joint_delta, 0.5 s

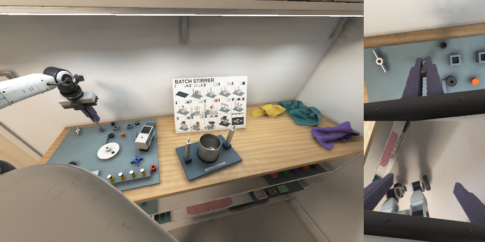R joints 116 62 -84 115 -66 110 -97, 360 -280 1129, 0 0 -100, -43 -90 0, 128. L joints 85 104 -88 85 -96 74 -152, 315 713 946, 18 19 -97, 72 -69 0, 8. Torso joints 378. Base. Head 33 40. Camera 141 46 1357, 64 42 -64, 54 -84 0

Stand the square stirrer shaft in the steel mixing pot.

R500501500500500500500500 L504501538504496542498492 B500500500
